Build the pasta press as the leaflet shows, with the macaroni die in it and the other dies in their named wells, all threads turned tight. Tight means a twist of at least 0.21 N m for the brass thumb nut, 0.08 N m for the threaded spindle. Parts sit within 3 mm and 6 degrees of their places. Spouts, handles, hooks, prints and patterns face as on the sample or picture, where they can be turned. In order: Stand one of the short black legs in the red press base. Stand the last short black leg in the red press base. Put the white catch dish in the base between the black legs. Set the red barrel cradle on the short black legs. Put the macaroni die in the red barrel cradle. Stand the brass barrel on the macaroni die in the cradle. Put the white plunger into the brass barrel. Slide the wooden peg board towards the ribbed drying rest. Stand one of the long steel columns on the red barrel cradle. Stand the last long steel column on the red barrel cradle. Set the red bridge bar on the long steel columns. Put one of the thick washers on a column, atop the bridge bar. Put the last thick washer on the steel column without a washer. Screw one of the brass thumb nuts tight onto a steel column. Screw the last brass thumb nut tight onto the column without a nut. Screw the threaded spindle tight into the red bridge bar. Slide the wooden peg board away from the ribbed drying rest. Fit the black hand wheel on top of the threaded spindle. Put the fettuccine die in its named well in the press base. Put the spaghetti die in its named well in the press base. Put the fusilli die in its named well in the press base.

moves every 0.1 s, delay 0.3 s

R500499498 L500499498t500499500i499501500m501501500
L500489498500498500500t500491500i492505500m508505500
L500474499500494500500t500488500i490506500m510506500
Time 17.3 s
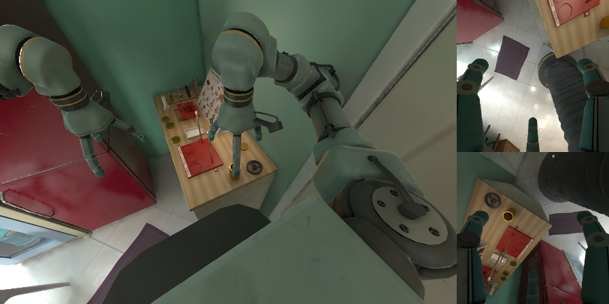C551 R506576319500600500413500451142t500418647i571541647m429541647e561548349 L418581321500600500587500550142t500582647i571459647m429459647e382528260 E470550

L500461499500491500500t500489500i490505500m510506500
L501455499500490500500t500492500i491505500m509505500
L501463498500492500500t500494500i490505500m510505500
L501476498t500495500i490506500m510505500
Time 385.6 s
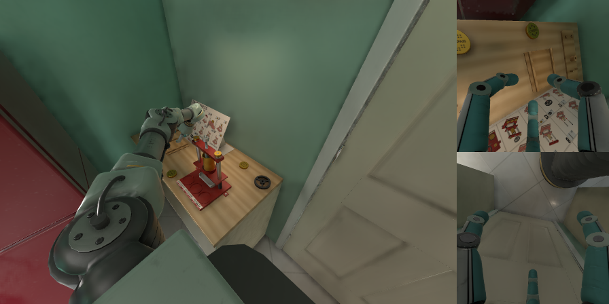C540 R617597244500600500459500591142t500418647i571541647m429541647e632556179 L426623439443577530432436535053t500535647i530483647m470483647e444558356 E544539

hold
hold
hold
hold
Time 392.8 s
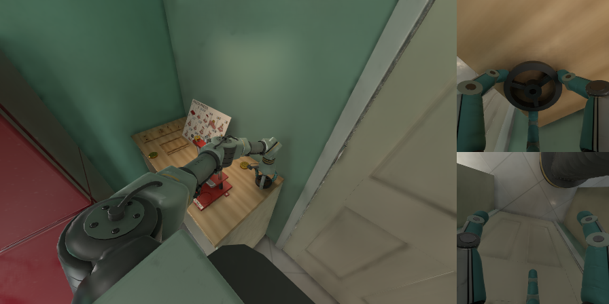C540 R618597244500600500459500591142t500418647i571541647m429541647e633556178 L549660385500600500441500581082t500549646i542476646m457476646e493578348 E544539

L469419500500481500500
L467419500499481500500
L467419500499481500500
L467419500499480500500
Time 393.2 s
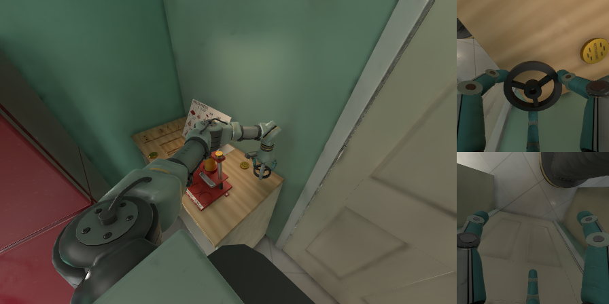C540 R618597244500600500459500591142t500418647i571541647m429541647e633556178 L544638386500600501431500572082t500549646i542475646m457476646e481565355 E544539

L468419500500480500500
L467420500500479500500
L461423501500478500500
L453429501499476500500
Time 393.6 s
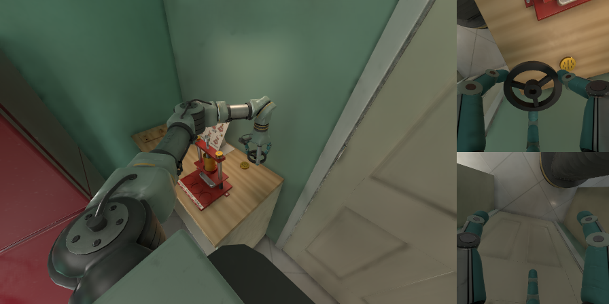C540 R618597244500600500459500591142t500418647i571541647m429541647e633556178 L534613386501600500417500556082t500549646i542475646m457476646e468551357 E544539

L440443502499477500500
L430458503499479501500
L421475504500481501500
L417487504500481500500
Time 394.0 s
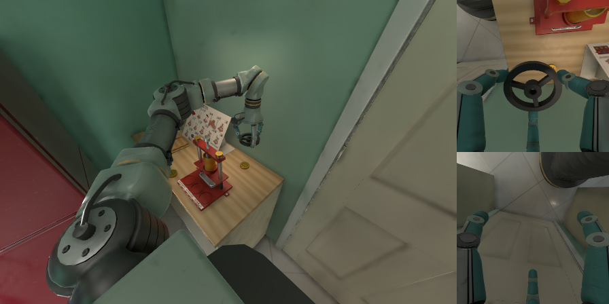C540 R618597244500600500459500591142t500418647i571541647m429541647e633556178 L522589387501600501406501535082t500549646i542475646m457476646e458539356 E544539

L416496504500481500500
L420501503499481500500
L439511502499486500500
L461518500
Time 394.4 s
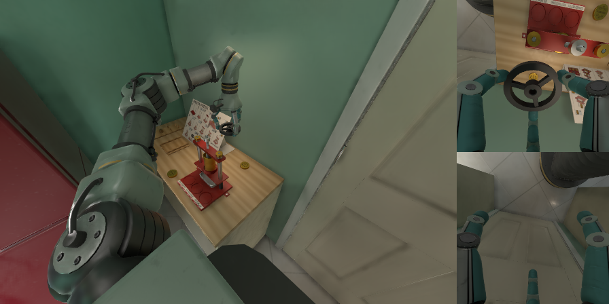C540 R618597244500600500459500591142t500418647i571541647m429541647e633556178 L499578388501600501401500513082t500549646i542475646m457476646e439535352 E544539

L481517500500497501500
L493510499
hold
hold
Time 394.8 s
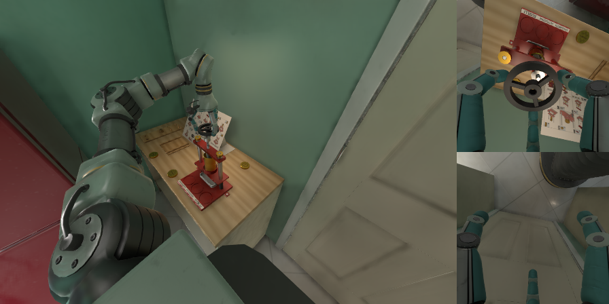C540 R618597244500600500459500591142t500418647i571541647m429541647e634556178 L478581389501600500400501496082t500549646i542475646m457476646e424539347 E544539

hold
Li461524484m540521485
hold
hold
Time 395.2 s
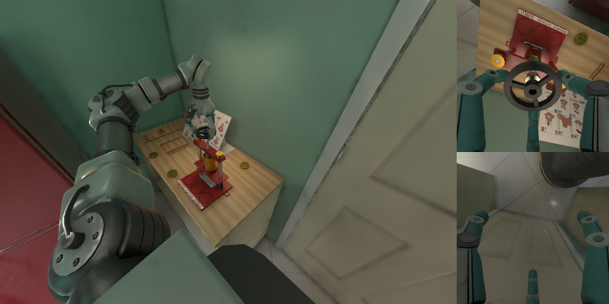C540 R618597244500600500459500591142t500418647i571541647m429541647e633556178 L476584390500600500400500495082t500549646i542475646m457476646e422541346 E544539

hold
hold
L501499500
L502500501500501501500
L502500502
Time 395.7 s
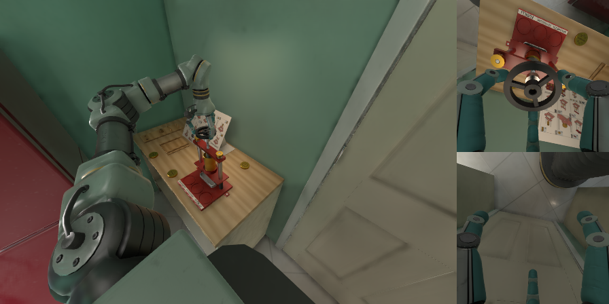C540 R618597244500600500459500591142t500418647i571541647m429541647e634556178 L476584390500600500400500495082t500549646i543476646m457475646e422541346 E544539

L502499501
L501498500500500500500
hold
hold
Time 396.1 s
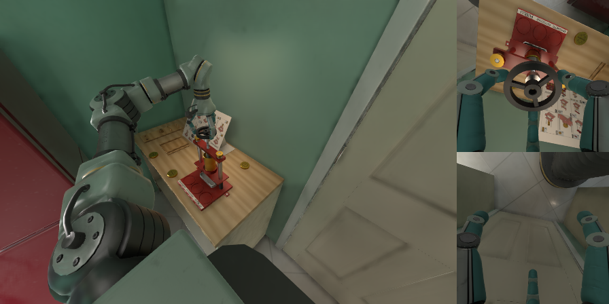C540 R618597244500600500459500591142t500418647i571541647m429541647e634556178 L477584390500600500400500496082t500549646i543476646m457475646e423541347 E544539

hold
L499499498
L499501498
L499503498
L499504498
L500505498
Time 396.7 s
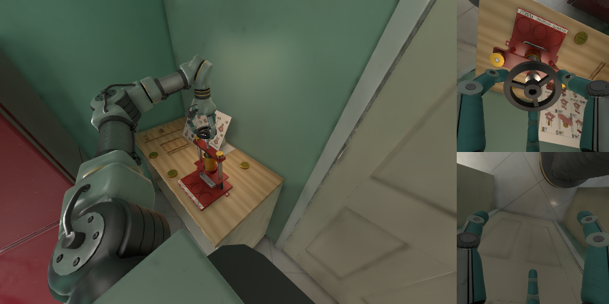C540 R618597244500600500459500591142t500418647i571541647m429541647e634556178 L477584390500600500400500496082t500549646i543476646m457475646e423541347 E544539

L500505498
L500506498
L499506499
L499506499
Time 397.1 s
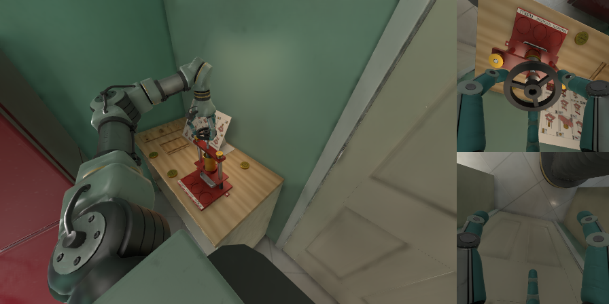C540 R618597244500600500459500591142t500418647i571541647m429541647e634556178 L477586390500600500400500496082t500549646i543476646m457475646e423541347 E544539

L500505498
L500503498
hold
hold
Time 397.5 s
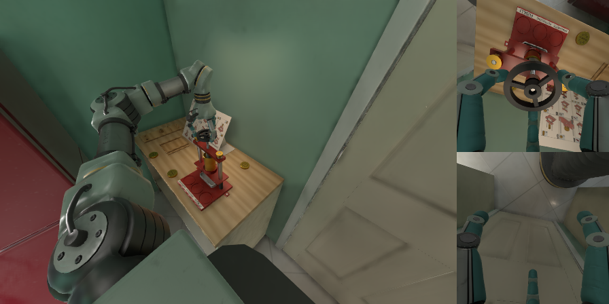C540 R618597244500600500459500591142t500418647i571541647m429541647e634556178 L477588390500600500400500496082t500549646i543476646m457475646e423542347 E544539

L500498499
hold
hold
hold
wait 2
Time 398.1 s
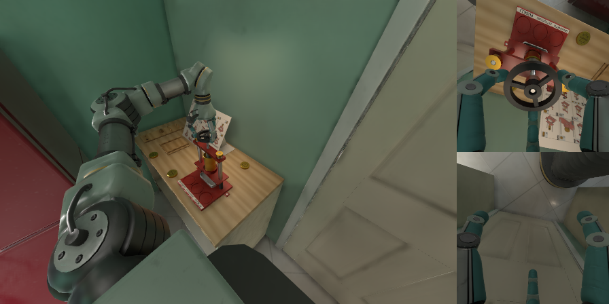C540 R618597244500600500459500591142t500418647i571541647m429541647e634556178 L477589390500600500400500496082t500549646i543476646m457475646e423543347 E544539

L499501498
L499503498t500465490i455526480m545525481
L499506498t500463489i454526479m546526480
L499509498i454527478m546526479
L499511498
L499514498
L499515499
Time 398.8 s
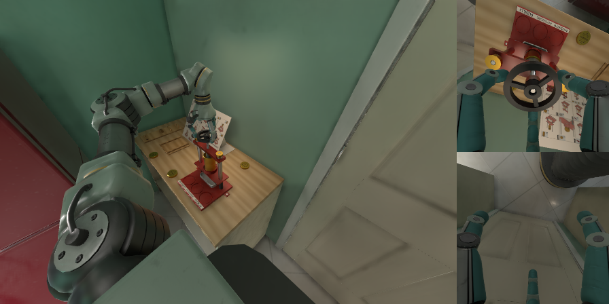C540 R618597244500600500459500591142t500418647i571541647m429541647e634556178 L477589391500600500400500496082t500549646i542476646m457475646e422543347 E544539

L499516499
hold
L499514499
L498509499
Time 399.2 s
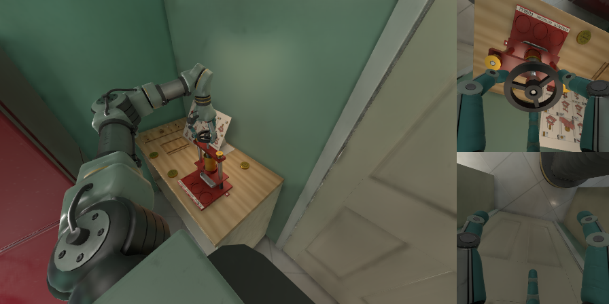C540 R618597244500600500459500591142t500418647i571541647m429541647e634557179 L477590391500600501400500496082t500549646i542476645m457477646e423543348 E544539

L498504499498500500500
L498500499
L498497499
hold
L499497498
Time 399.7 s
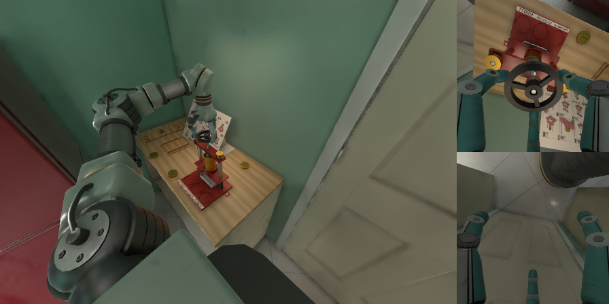C540 R618597245500600500459500591142t500418647i571541647m429541647e634557179 L477590391500600500400500496082t500550646i542477645m457477646e423543348 E544539

hold
hold
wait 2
L499497498
L499496498
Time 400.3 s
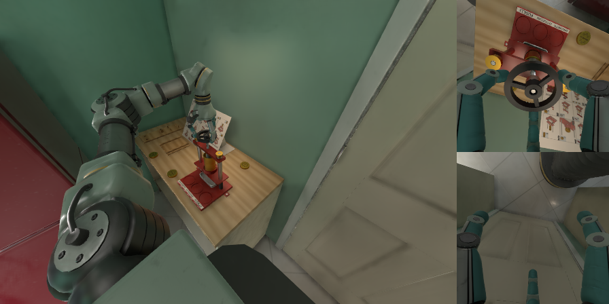C540 R618597244500600500459500591142t500418647i571541647m429541647e633556178 L477590390500600500400500496082t500550646i542476646m457477646e422543347 E544539

hold
hold
hold
L500498498
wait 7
L500498498500500500500t500473494i465520488m534519489
Lt500492499i489506499m511506499
Lt500501500i501500500m499500500
Lt500502500i502499500m499499500
Lt500503500i503499500m498499500
Lt500504500i504498500m497498500
Lt500510500i508495500m492494500
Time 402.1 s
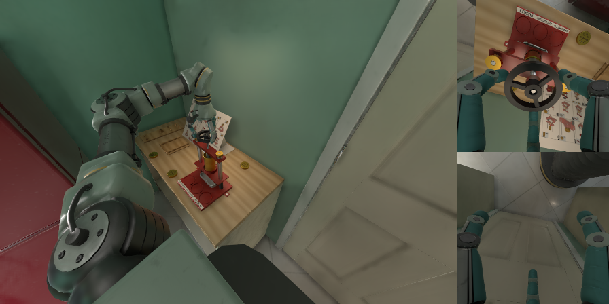C540 R618597244500600500459500591142t500418647i571541647m429541647e634556178 L477589390500600500400500496087t500552646i544475646m455475646e423543347 E544539

Lt500507500m494495500
hold
Lm499499500
hold
hold
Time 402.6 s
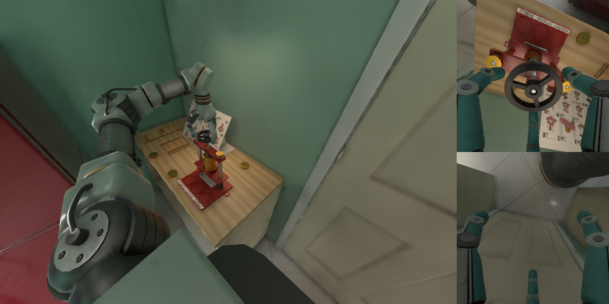C540 R618597244500600500459500591142t500418647i571541647m429541647e634556178 L477589390500600499400500496102t500560646i550471646m449471646e423543347 E544539

L499495499t500500501
L499481497
L501468491500502500500
L509467471500509500500
L517474450500518500500
L522486432500524500500
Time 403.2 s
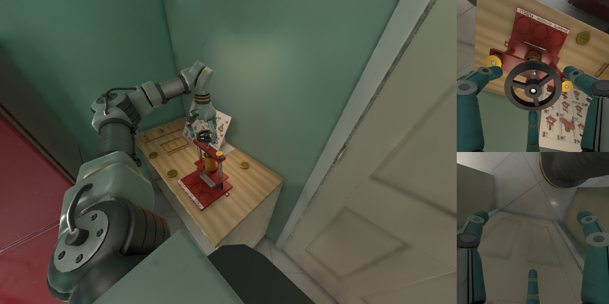C540 R618597244500600500459500591142t500418647i571541647m429541647e634556178 L477588390500600499400500496105t500561647i552470646m448470646e423542347 E544539

L523495427500526500500
L520500434500523500500
L515501448499518500500
L509501468499511500500
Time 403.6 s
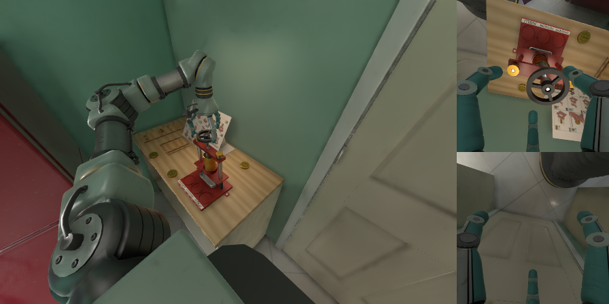C540 R618597244500600500459500591142t500418647i571541647m429541647e634556178 L481580378500600500401500511105t500560647i552470646m448470646e421540346 E544539

hold
hold
L500499497
hold
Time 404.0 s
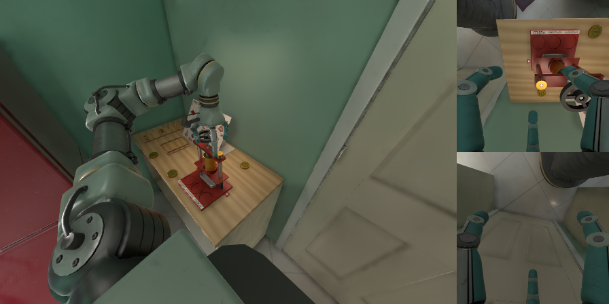C540 R618597244500600500459500591142t500418647i571541647m429541647e634556178 L486580361500600500405499532105t500560647i552470646m448470646e421540346 E544539

hold
B500500499
B501499491
B504497478
B506495463
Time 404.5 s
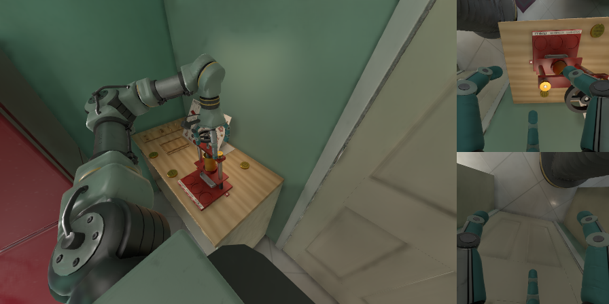C540 R618597244500600500459500591142t500418647i571541647m429541647e634556178 L487580359500600499406500534105t500560647i552470646m448470646e421540346 E544539

B508493451
B510492440
B511491433
B512490428
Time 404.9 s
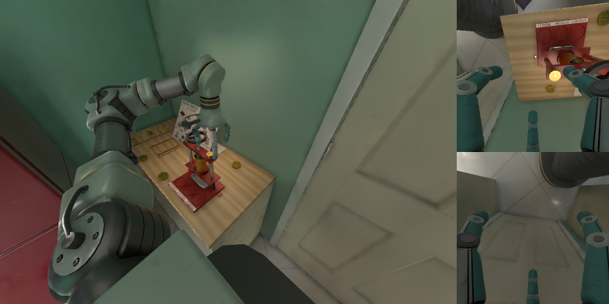C540 R618597244500600500459501591142t500418647i571541647m429541647e635556181 L487580359500600499406500534105t500560647i552470646m448470646e419540344 E544539

B512489427
B511490429
B510491434
B509492441
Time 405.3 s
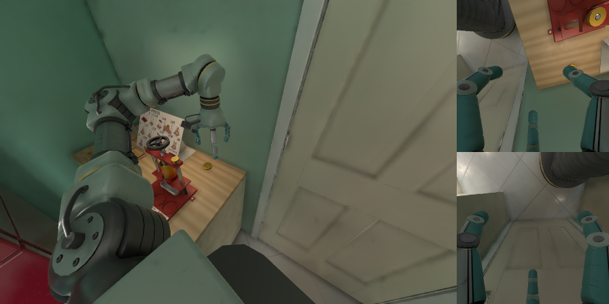C540 R618597244500600500459500591142t500418647i571541647m429541647e634556182 L487580359500600499406500534105t500560647i552470646m448470646e417540343 E544539

B508493452
B506495465
B503498480
hold
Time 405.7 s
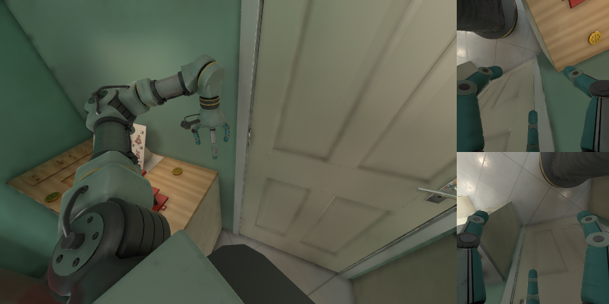C540 R618597244500600500459500591142t500418647i571541647m429541647e633556180 L487580359499600499406500534105t500560647i552470646m448470646e417540344 E544539

hold
hold
hold
hold
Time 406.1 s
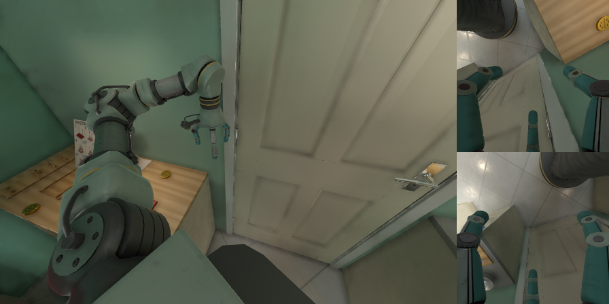C540 R618597244500600500459500591142t500418647i571541647m429541647e633556178 L487580359499600499406499533105t500560647i552470646m448470646e420540346 E544539

hold
hold
hold
hold
